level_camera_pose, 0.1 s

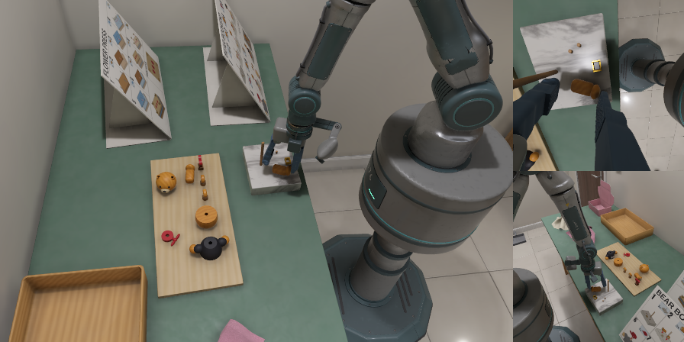R 145 891 763, 0 100 -1, 97 0 -25, 61. Base. Camera 970, 4 77 64, 100 -5 0
R536723441500600499597500475061 B500500500

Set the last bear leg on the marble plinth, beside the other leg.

R528719435500600499591499458061
